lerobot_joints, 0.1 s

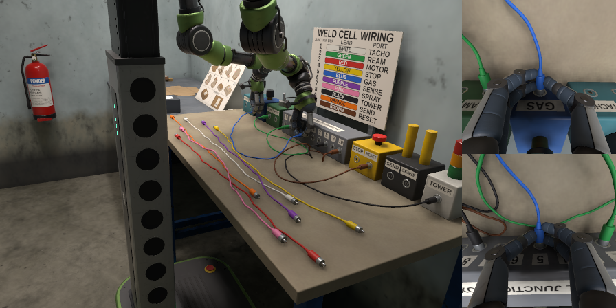R joints -39 21 54 -32 -99 -53, 465 13 48, 0 0 -100, -6 100 0, 7, tips 0 -12 143, 12 13 146, -12 13 146. L joints 12 2 79 -40 -73 -97, 459 374 48, 0 0 -100, 7 100 0, 7, tips 0 15 144, 12 -10 145, -12 -9 145. Torso joints 813. Base. Camera -262 -988 436, 38 85 -37, 92 -40 2
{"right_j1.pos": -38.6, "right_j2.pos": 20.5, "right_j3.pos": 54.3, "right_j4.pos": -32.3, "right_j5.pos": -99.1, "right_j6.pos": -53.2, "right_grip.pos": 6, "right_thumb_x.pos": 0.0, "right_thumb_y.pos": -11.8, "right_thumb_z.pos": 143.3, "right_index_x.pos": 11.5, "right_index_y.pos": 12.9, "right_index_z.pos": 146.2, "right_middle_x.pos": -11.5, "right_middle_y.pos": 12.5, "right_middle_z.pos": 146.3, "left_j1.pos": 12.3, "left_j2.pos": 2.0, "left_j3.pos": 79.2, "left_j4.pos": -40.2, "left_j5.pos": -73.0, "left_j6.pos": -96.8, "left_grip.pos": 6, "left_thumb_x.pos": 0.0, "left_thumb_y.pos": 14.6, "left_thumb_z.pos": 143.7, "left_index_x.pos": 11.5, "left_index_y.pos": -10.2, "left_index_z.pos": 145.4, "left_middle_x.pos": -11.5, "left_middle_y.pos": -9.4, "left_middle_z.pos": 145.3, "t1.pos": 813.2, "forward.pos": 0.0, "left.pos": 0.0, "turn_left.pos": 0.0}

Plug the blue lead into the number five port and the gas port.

{"right_j1.pos": -38.5, "right_j2.pos": 20.7, "right_j3.pos": 54.0, "right_j4.pos": -32.3, "right_j5.pos": -98.8, "right_j6.pos": -53.0, "right_grip.pos": 0, "right_thumb_x.pos": 0.0, "right_thumb_y.pos": -12.9, "right_thumb_z.pos": 143.3, "right_index_x.pos": 11.5, "right_index_y.pos": 13.9, "right_index_z.pos": 146.3, "right_middle_x.pos": -11.5, "right_middle_y.pos": 13.6, "right_middle_z.pos": 146.3, "left_j1.pos": 12.3, "left_j2.pos": 2.2, "left_j3.pos": 78.9, "left_j4.pos": -40.1, "left_j5.pos": -72.9, "left_j6.pos": -96.8, "left_grip.pos": 0, "left_thumb_x.pos": 0.0, "left_thumb_y.pos": 15.7, "left_thumb_z.pos": 143.8, "left_index_x.pos": 11.5, "left_index_y.pos": -11.2, "left_index_z.pos": 145.5, "left_middle_x.pos": -11.5, "left_middle_y.pos": -10.5, "left_middle_z.pos": 145.3, "t1.pos": 813.1, "forward.pos": -0.1, "left.pos": 0.0, "turn_left.pos": 0.0}
